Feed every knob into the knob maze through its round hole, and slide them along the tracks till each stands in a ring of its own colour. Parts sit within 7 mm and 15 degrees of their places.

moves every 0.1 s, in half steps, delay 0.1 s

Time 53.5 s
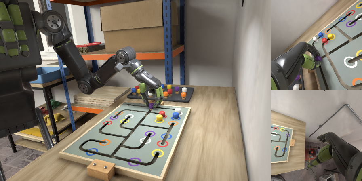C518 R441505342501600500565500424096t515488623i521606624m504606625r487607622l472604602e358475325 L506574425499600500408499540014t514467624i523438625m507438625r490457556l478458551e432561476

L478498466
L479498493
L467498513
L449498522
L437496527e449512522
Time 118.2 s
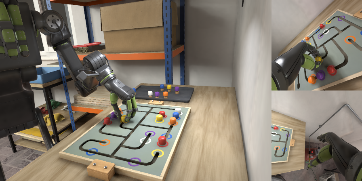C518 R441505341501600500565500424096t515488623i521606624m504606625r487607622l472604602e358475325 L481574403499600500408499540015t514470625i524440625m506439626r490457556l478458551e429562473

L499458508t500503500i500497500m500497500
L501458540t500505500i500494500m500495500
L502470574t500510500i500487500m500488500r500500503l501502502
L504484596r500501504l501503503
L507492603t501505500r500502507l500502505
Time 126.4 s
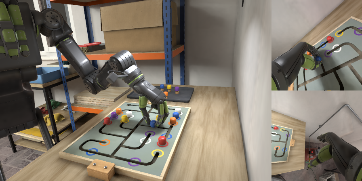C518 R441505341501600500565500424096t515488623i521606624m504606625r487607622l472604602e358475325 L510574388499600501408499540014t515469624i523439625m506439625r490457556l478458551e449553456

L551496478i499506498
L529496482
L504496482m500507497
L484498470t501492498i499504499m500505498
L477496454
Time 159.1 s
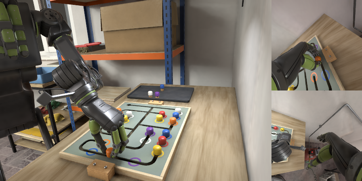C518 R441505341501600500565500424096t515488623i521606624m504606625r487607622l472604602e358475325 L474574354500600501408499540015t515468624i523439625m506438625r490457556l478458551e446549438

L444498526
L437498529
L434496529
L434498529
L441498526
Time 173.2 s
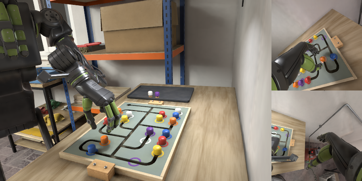C518 R441505341501600500565500424096t515488623i521606624m504606625r487607622l472604602e358475325 L469566375499600500405499531038t515479624i524426625m506426625r490459562l479460556e448552449

L547498593502482499500r500500502l500500502
L547498593503482500500r500500502
L547498593501482502500l501501502
L547498593500482500500r500500501
L547498593502482499500l500500501e505484578
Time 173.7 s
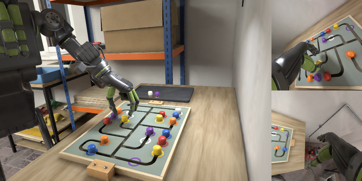C518 R441505341501600500565500424096t515488623i521606624m504606625r487607622l472604602e358475325 L484566402499600500401499513039t515480624i524426625m506426625r490460565l479461559e451551474

L547498593502482499500e504480576
L549498591500480500500e500480574
L547498593500480500500
L546498591502482499500
L547498593502482499500
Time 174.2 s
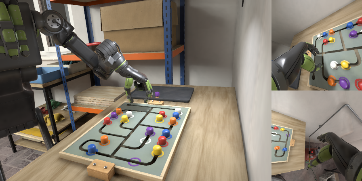C518 R441505341501600500565500424096t515488623i521606624m504606625r487607622l472604602e358475325 L496566425498600500400498497039t515480624i524426625m506426625r490460566l479461559e451547490

L547498593500482500500
L547496593500482500500
L546496591502482499500
L546498591502482499500
L543500588502482499500e486484534
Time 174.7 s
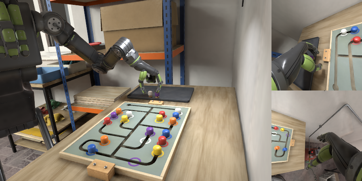C518 R441505341501600500565500424096t515488623i521606624m504606625r487607622l472604602e358475325 L511567452498600500402498479039t515480624i524426625m506426625r490460566l479461559e445541507

L532506567502486499500e489490524
L522512544502492499500e490496513
L509508521500496500500e494500505
hold
hold
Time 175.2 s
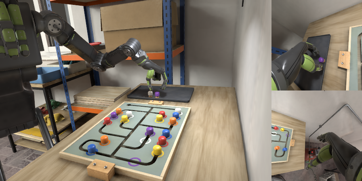C518 R441505341501600500565500424096t515488623i521606624m504606625r487607622l472604602e358475325 L516569463498600500404498472039t515480624i524426625m506426625r490460566l479461559e443540511

L496498498
hold
hold
L497512500t500489500i500511500m500511500
L497526500m500512500
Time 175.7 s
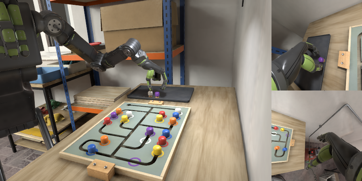C518 R441505341501600500565500424096t515488623i521606624m504606625r487607622l472604602e358475325 L516570463498600500404498472035t515478624i524428625m506428625r490460566l479461559e442540510

L497528500t500489500i500512500m500512500
L497520500t500499500i499501500m500501500
Lt501495499i499502499m500502499r500500499l500500499
Lt501490497i499504498m500503498r500500497l501500497
Lt501489497i499506499m500505498
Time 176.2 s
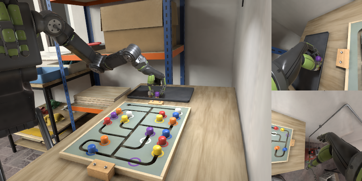C518 R441505341501600500565500424096t515488623i521606624m504606625r487607622l472604602e358475325 L516575463498600500404498472016t515468624i523437625m506438625r490460564l479461558e441542510

L498494501t501490497i499506499m500505498r500500497l501499497
L498474501i499507498r500500497l501500498
L495452497502502499500t501490497m500505498l500500498
L475442484500514497500r500500497l500500498
L455446475500526500500l500500498
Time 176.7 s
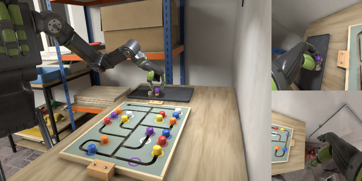C518 R441505341501600500565500424096t515488623i521606624m504606625r487607622l472604602e358475325 L514567461499600500403499475014t515468624i524438625m506439624r491460560l479460554e442540511

L441464467500532500500r499499497l500499498e489488521
L439482464500536500500
L438494463500536500500
L439498461498536501500r500499498l500499499
L436502461498538501500
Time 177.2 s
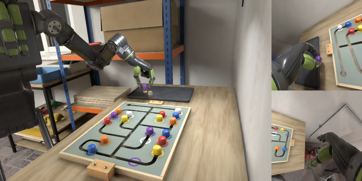C518 R441505341501600500565500424096t515488623i521606624m504606625r487607622l472604602e358475325 L500562453499600501400499504014t515468624i524438625m506439624r490459558l479459552e438539515

L438504463500536500500
L438512463500536500500r500498499l500499499
L442520464498534501500
L457530475498524501500e483498514
L476536486500514500500e485500510
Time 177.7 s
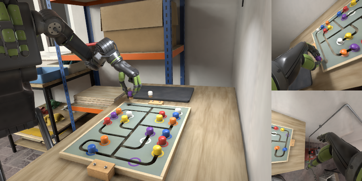C518 R441505341501600500565500424096t515488623i521606624m504606625r487607622l472604602e358475325 L484567442499600500407499537014t515468624i524438625m506439624r490457556l478458551e432538519

L491524495
hold
L497498500
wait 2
L497500502498500501500
L497502502497500502500
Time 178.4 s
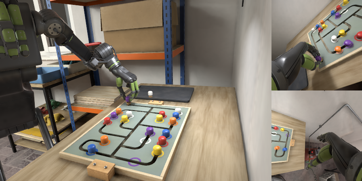C518 R441505341501600500565500424096t515488623i521606624m504606625r487607622l472604602e358475325 L483571442499600501408499539014t515468624i524438625m506439624r490457556l478458551e430539520

L497508502497500502500
L497512500
L497516500
L499514498
L509508495
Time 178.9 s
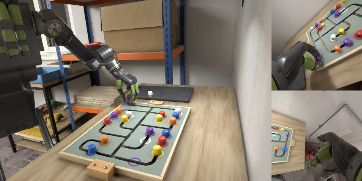C518 R441505341501600500565500424096t515488623i521606624m504606625r487607622l472604602e358475325 L482574442497600499408498540014t515468624i524438625m506439624r490457556l478458551e428540520

L524500491
L542496482
L554496475
L562496472
L563496471499500498500
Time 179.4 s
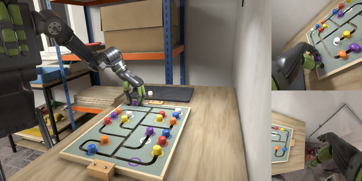C518 R441505341501600500565500424096t515488623i521606624m504606625r487607622l472604602e358475325 L491575438497600499408498540014t515468624i524438625m506439624r490457556l478458551e435540516

L560496473
L557496476
L542496482
L525496486
L501496476
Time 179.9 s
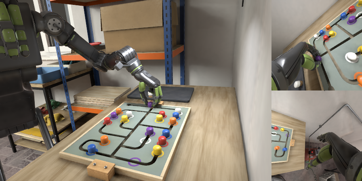C518 R441505341501600500565500424096t515488623i521606624m504606625r487607622l472604602e358475325 L507575431497600499408498540014t515468624i524438625m506439624r490457556l478458551e448540506

L485496461
L474498447
L469496438
L468496436
L469498435
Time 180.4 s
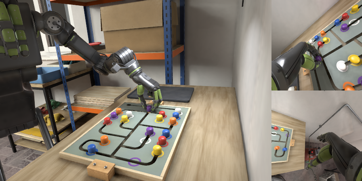C518 R441505341501600500565500424096t515488623i521606624m504606625r487607622l472604602e358475325 L503575419498600499408499540014t515468624i524438625m506439624r490457556l478458551e450545495

L469498435
L469496435
L468496433
L467498435
L469496435
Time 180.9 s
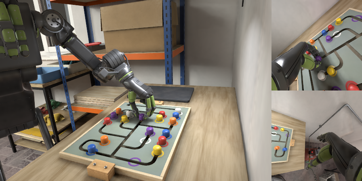C518 R441505341501600500565500424096t515488623i521606624m504606625r487607622l472604602e358475325 L495575401498600499408499540014t515468624i524438625m506439624r490457556l478458551e451550479

L471496434
L471496434
L469496435
L469496435
L469496435
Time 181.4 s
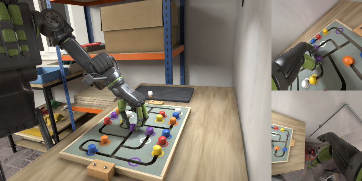C518 R441505341501600500565500424096t515488623i521606624m504606625r487607622l472604602e358475325 L488575383498600499408499540014t515468624i524438625m506439624r490457556l478458551e449553462

L469496435e494496441
L468496436m500504499
L468496436
L468496436
L470498439
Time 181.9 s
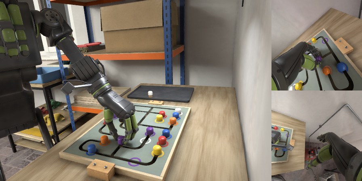C518 R441505341501600500565500424096t515488623i521606624m504606625r487607622l472604602e358475325 L480575365498600499408499540014t515468624i524438625m506439625r490457556l478458551e447552446

L474496444
L482496461e498488466
L493498478e512486483
L518498484e524478489
L542496482e526474485
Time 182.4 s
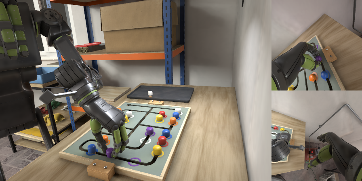C518 R441505341501600500565500424096t515488623i521606624m504606625r487607622l472604602e358475325 L476575354499600499408499540014t515468624i524438625m506439625r490457556l478458551e447548438

L556496477
L557498476
L545496480
L530496487
L515496493
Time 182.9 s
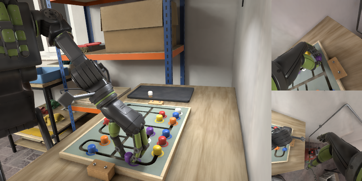C518 R441505341501600500565500424096t515488623i521606624m504606625r487607622l472604602e358475325 L490575348498600499408499540014t515468624i524438625m506439625r490457556l478458551e452542432

hold
hold
hold
Lt501495499i500503499m500502499
L498492501t501500500i500501500m500501500
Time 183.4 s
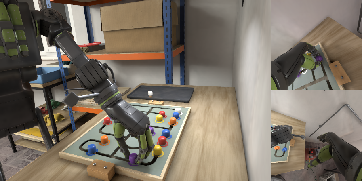C518 R441505341501600500565500424096t515488623i521606624m504606625r487607622l472604602e358475325 L491575347498600499408499540014t515468624i524438625m506439625r490457556l478458551e452542432

L498474501t500502500i500498500m500498500
L499454508t500504500i500496500m500496500
L503456543t500510500i500489500m500488500r500501502l500501501
L510470581i500491500r500504504l501502505
L516486604503500500500r500501505l500501503
